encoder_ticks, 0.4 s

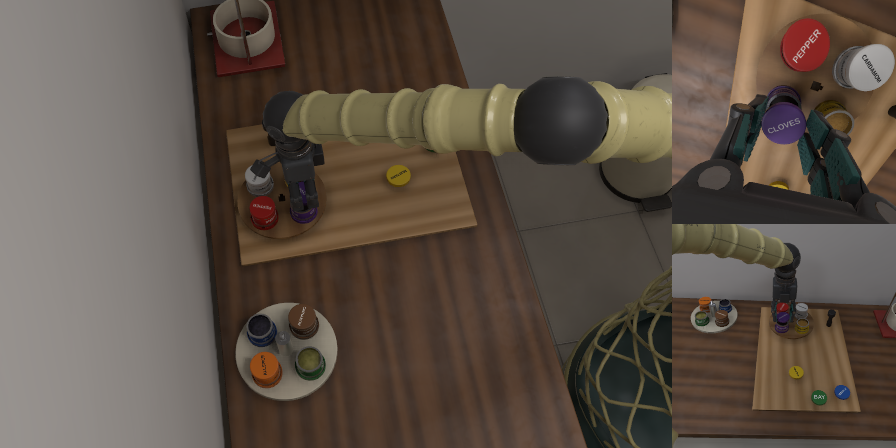R joints 125 -3 -45 87 44 -59 -41, 766 -557 103, -1 0 -100, -25 -97 1, 48. Torso joints 599. Base. Camera 974 216 1341, -16 -47 -87, -91 41 -5
3471,2015,1533,3037,2550,1380,1579,48,599,0,0,2048

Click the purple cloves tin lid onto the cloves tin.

3470,2016,1536,3035,2552,1383,1580,35,599,0,0,2048
